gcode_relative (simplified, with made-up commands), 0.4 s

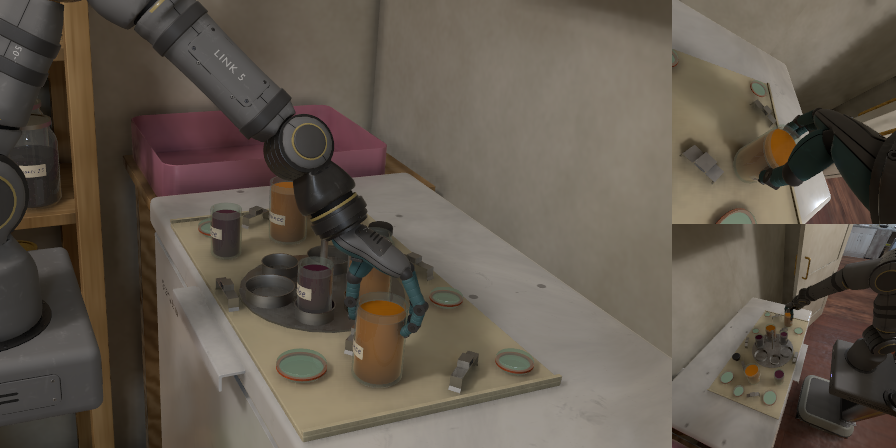R 479 -161 86, 0 0 -100, 70 -72 0, 53, tips 13 7 105, 18 73 106, 3 72 105. Base. Camera 71 -927 562, 38 84 -39, 92 -39 5

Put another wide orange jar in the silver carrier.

G91 G1 X-4.6 Y18.7 Z47.1 A0.0 B0.1 C2.3 S38.3
M100 (thumb) 0.0 1.9 -0.8
M100 (index) 0.0 -1.4 -0.5
M100 (middle) 0.4 -1.6 -0.3
